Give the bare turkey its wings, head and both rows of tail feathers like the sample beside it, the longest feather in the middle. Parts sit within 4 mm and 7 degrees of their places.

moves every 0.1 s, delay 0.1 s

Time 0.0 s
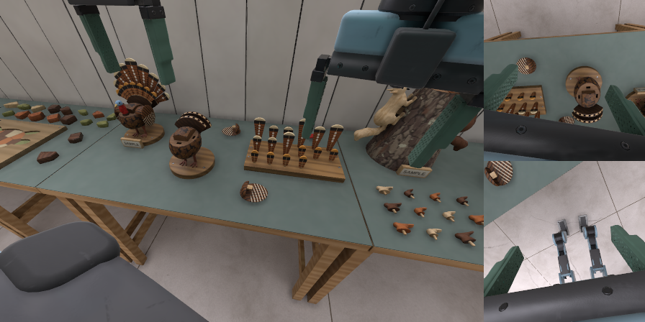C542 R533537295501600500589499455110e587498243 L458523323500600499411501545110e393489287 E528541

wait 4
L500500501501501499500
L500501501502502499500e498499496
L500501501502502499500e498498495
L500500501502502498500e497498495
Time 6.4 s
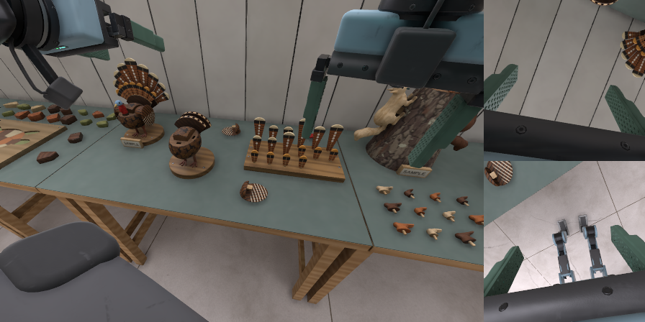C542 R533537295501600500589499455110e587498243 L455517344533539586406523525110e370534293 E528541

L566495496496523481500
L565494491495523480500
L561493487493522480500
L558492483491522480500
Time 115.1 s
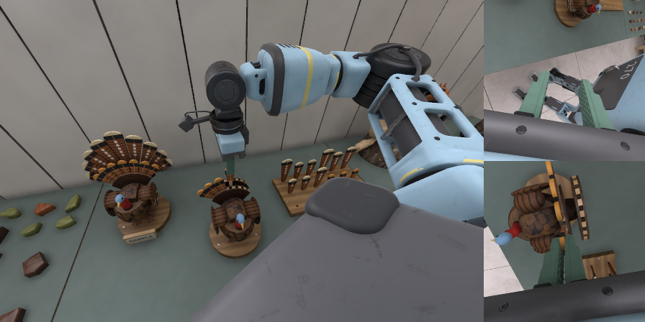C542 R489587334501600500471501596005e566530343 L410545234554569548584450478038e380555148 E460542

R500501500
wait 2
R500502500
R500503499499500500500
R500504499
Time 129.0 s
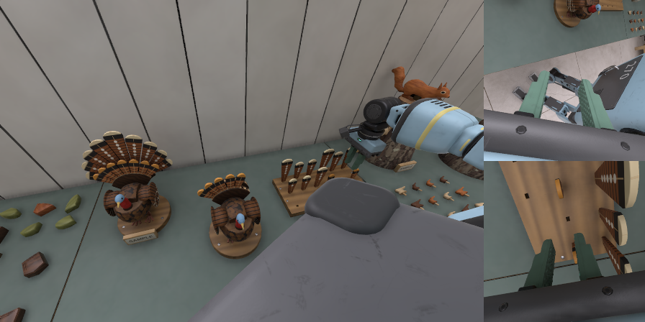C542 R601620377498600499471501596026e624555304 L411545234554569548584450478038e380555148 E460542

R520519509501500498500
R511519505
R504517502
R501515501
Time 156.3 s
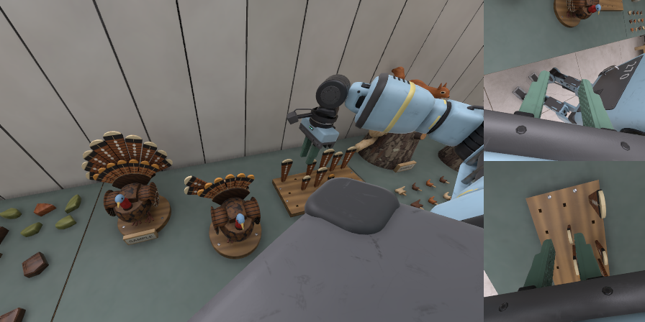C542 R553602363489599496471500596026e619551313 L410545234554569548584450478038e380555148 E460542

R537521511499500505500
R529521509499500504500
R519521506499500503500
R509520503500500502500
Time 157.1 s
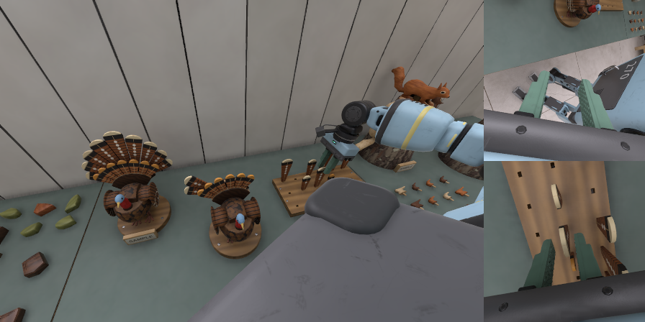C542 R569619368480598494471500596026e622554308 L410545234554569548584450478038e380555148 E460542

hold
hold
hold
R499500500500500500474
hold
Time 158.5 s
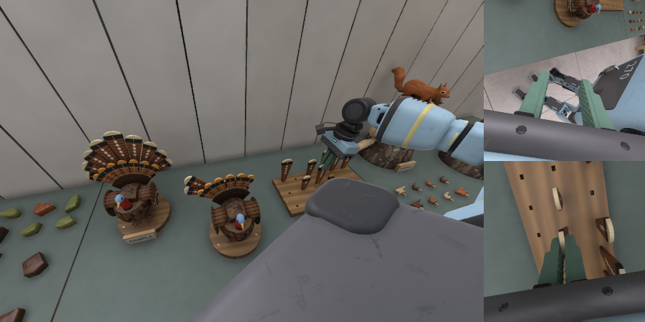C542 R568613368480598494471500596005e622554308 L410545234554569548584450478038e380555148 E460542

R484455495500500498500e496497507
R475457492500500496500
R469461490501500495500
R463466489501500495500
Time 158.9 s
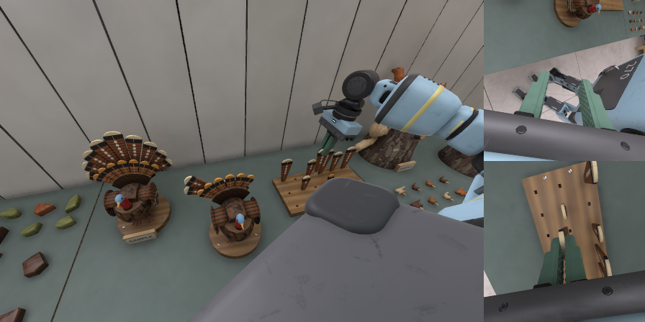C542 R560595366484599495471500596005e620553310 L410545234554570548584450478038e380555148 E460542

R459470488501500495500
R457474487501500494500
R457476487502500494500
R456477487502500494500
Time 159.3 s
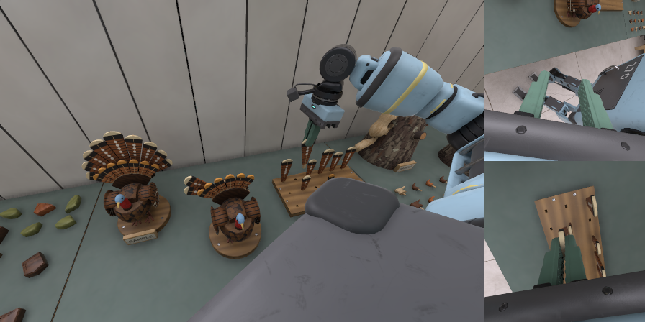C542 R541581359494600498471500596005e609545323 L410545234554570548584450478038e380555148 E460542

R456478487501500494500e465477528
R454481487501499493500e461475527
R453484486502499494500e457473524
R453490485502500494500e455476521 Le499502501
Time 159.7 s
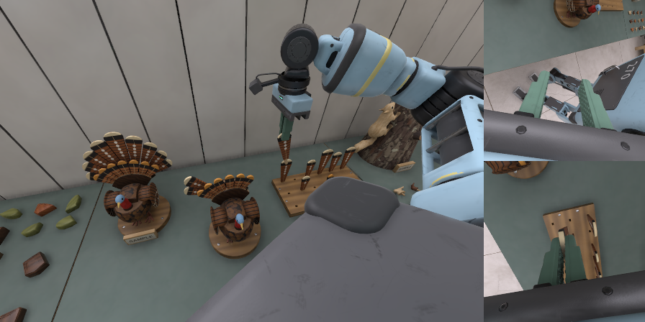C542 R523574354503600500471500596005e597538332 L410546235554570548584450478038e380555148 E460542

R452492486502500494500e451477518
R453496486501500493500
R451496485502500493500
R452503485502500493500
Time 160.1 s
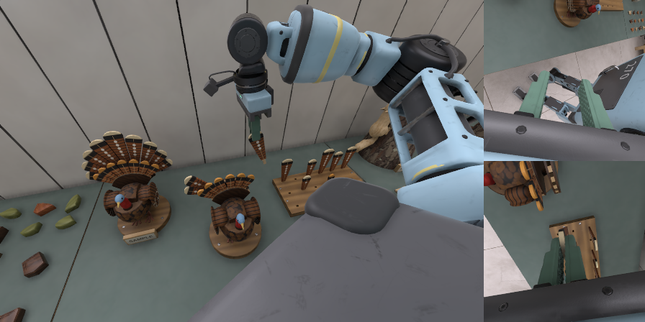C542 R503570347513599503471501596005e576527340 L411545234554570548584450478038e380555148 E460542

R452506485502500494500
R452508485502500494500e441490500
R452510486502500494500e441493496
R455510486502500494500e443494492
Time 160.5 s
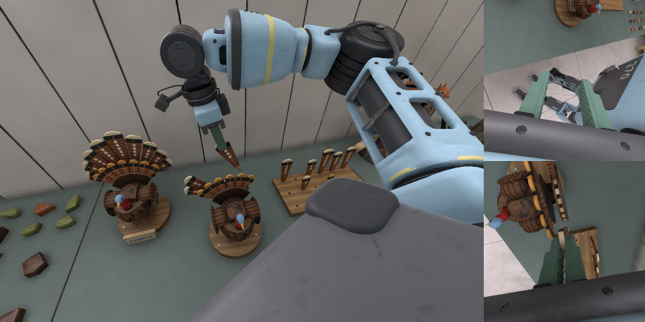C542 R479574340525597507471500596005e543521341 L410545234554570548584450478038e380555148 E460542

R461511487501500494500e450492488
R468510490501499496500e459492487
R476510492501499497500e469499490
R486511495501500498500e480505495
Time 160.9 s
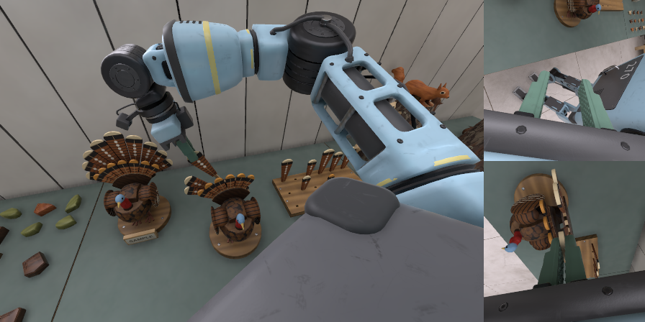C542 R465578335532594509471501596005e525520336 L410545234554570548584450478038e380555148 E460542

R495511499
R501509501500500500500
R502505501
R501501500
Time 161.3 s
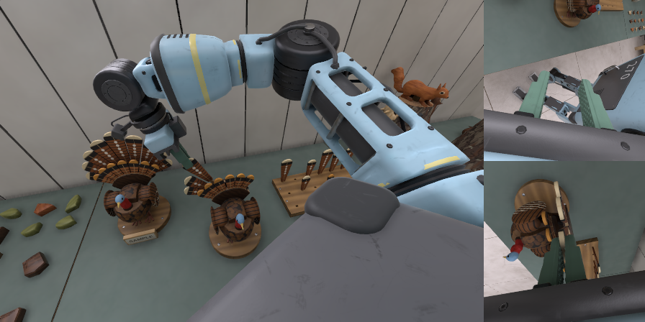C542 R464582335533594509471501596005e523522336 L410545234554570548584450478038e380555148 E460542

hold
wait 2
R501502501
R502504502
R504506501
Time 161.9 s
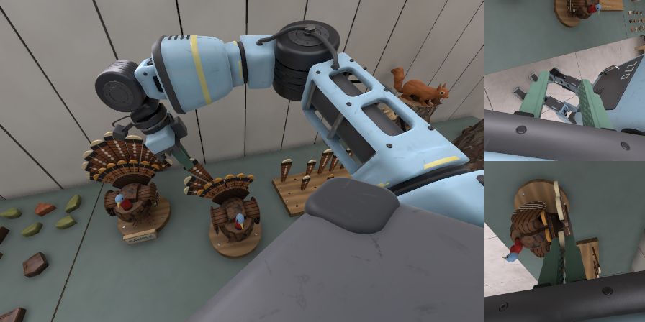C542 R464583335533594509471501596005e523522336 L410545234554569548584450478038e380555148 E460542

R504506501
R502504501
hold
hold
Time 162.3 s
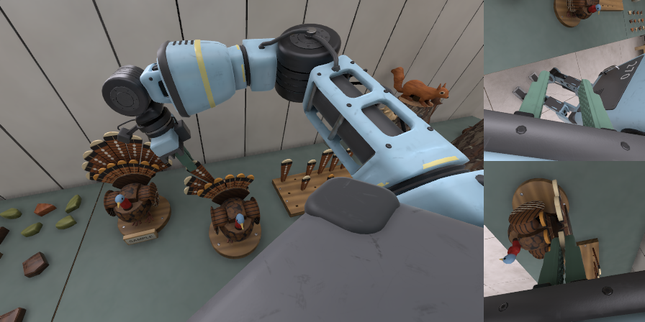C542 R466585335533594509471501596005e524523337 L410545234554569548584450478038e380555148 E460542

R503504500
R505508501
R505509502
R504506501500500500512
R502503500
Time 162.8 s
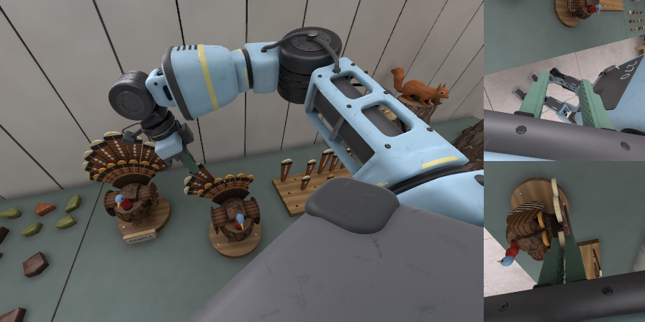C542 R467587336533594509471501596005e525524338 L410545234554569548584450478038e380555148 E460542

hold
hold
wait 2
R498494500
R496489499
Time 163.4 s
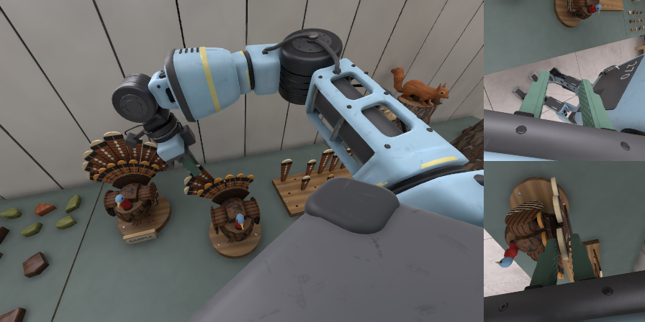C542 R468588336533594509471501596017e526524338 L410545234554569548584450478038e380555148 E460542

R497486500
R501486502500500500503
R511490507500500502500
R523496513499500504506e529495507
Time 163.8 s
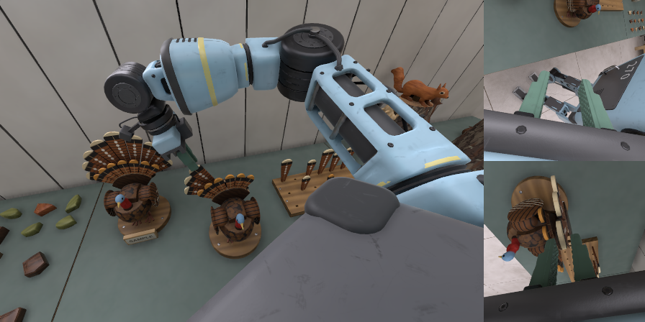C542 R467583336533594510471500596020e526522337 L410545235554569548584450478038e380555148 E460542

R535503519498500505500
R542507523498500505500
R545510524499500506500
R545512524499500506500
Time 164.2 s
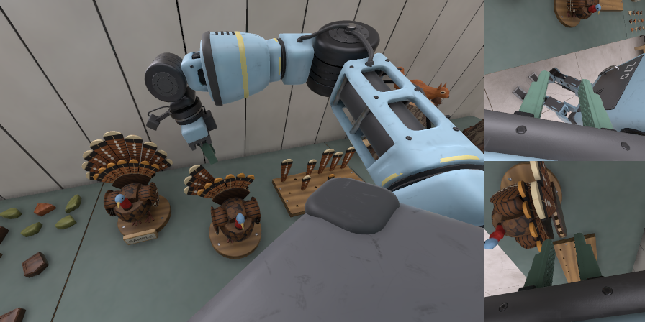C542 R483583345525596507471500596026e549524342 L410545234554569548584450478038e380555148 E460542

R545513524498500506500e554512500
R545513524498500506500
R545512523499500506500
R546513524499501505500
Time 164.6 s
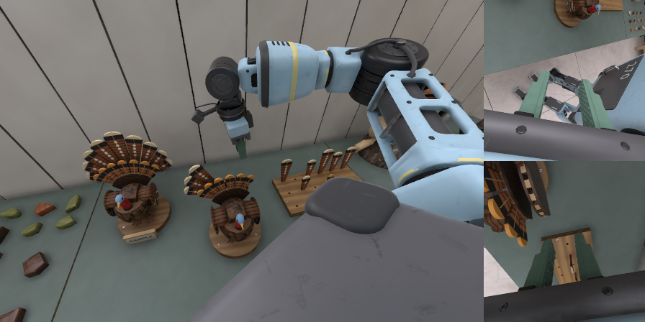C542 R499588354517598505471500596026e567529342 L410545235554569548584450478038e380555148 E460542

R545512524498501505500
R546513524498500506500
R545515523499500506500
R542518522499500505500
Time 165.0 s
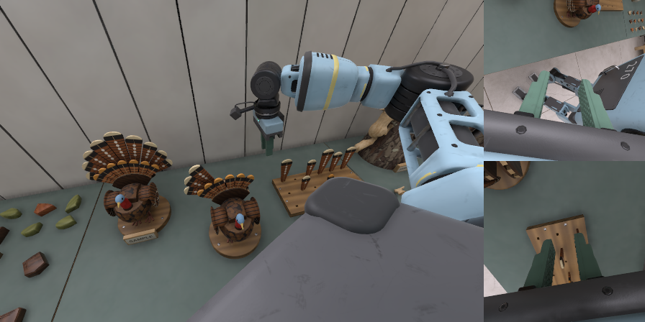C542 R522595366507600502471500596026e592539335 L410545235554569548584450478038e380555148 E460542

R537525519499500504500
R530530516499500504500
R519532511
R509531506500500501500
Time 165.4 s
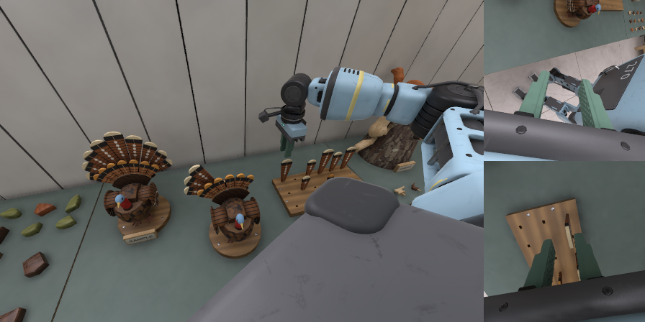C542 R535604374501600500471500596026e599544331 L410545235554569548584450478038e380555148 E460542

R503526502
R501518500e498499502
R500509500
R500503500
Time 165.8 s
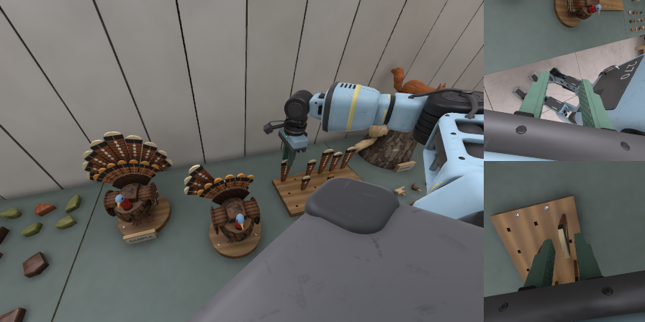C542 R538615375500600499471501596026e600545331 L410545234554570548584450478038e380555148 E460542

hold
hold
hold
R499500500500500500474
hold
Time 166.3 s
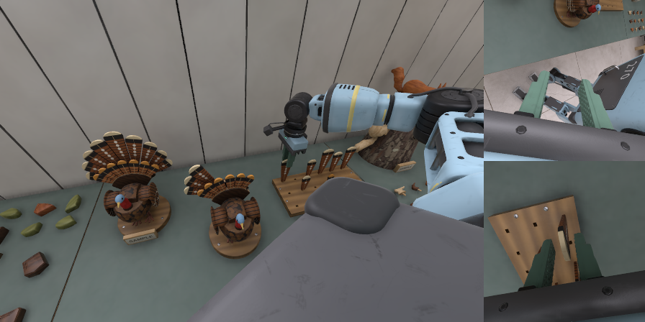C542 R538616375500600500471500596026e599545331 L410545234554569548584450478038e380555148 E460542

hold
hold
hold
hold
R500496500
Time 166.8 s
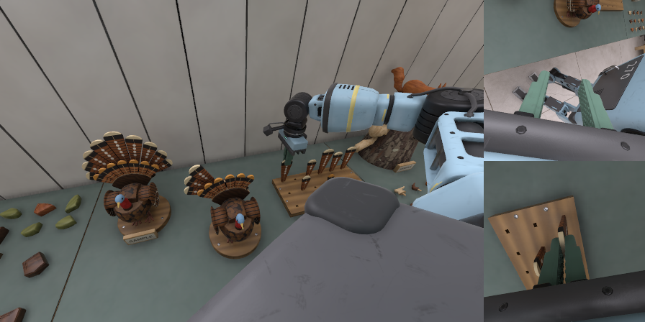C542 R538616375500600500471500596005e599545331 L410545234554569548584450478038e380555148 E460542

R500490500
R499481499
R495470498500500499500
R487465497
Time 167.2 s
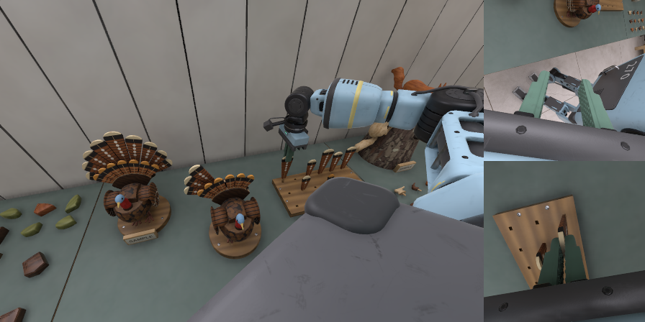C542 R537610375500600500471500596005e600544331 L410545234554569548584450478038e380555148 E460542

R476466495501500498500
R472473493501500497500
R473480493500500496500
R478487494500500497500
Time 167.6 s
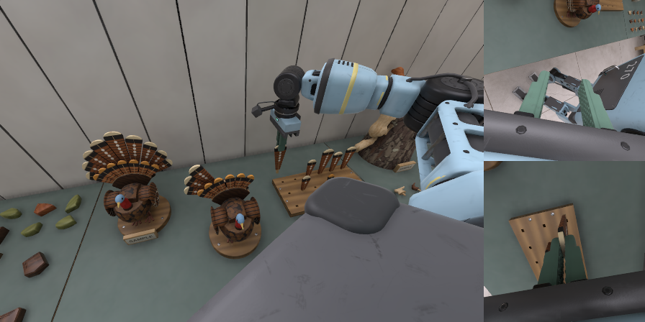C542 R526596372505600501471500596005e592539335 L410545234554569548584450478038e380555148 E460542

R483491496e487489506
R482491495501500498500e485490506
R474488492501500497500e477489509
R465485487501500496500e468485511
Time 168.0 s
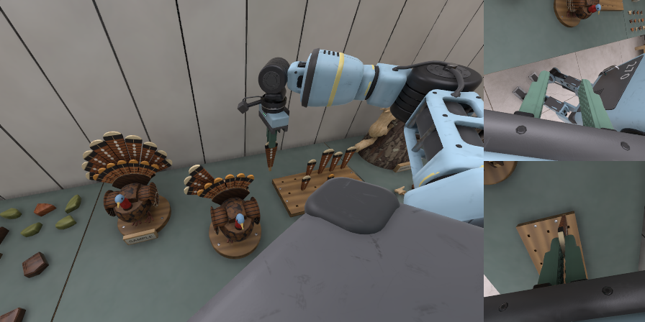C542 R517591369508600502471500596005e584535338 L410545234554570548584450478038e380555148 E460542

R459480484501500496500
R457479479501500495500
R457478476501500495500
R461480475501500495500
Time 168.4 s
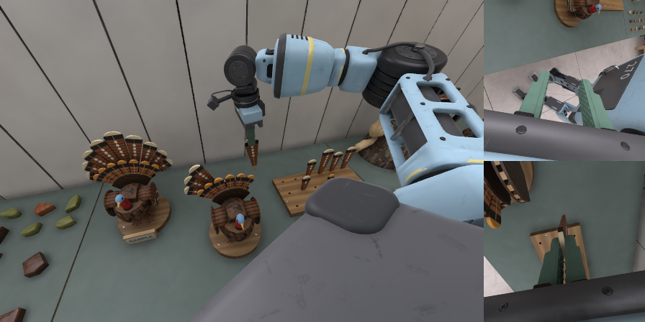C542 R502584362514599504471500596005e572529341 L410545234554570548584450478038e380555148 E460542

R466483476501500496500e464484501
R474487479501500497500e470486498
R480489483e478490498
R484492487500499499500e481492498
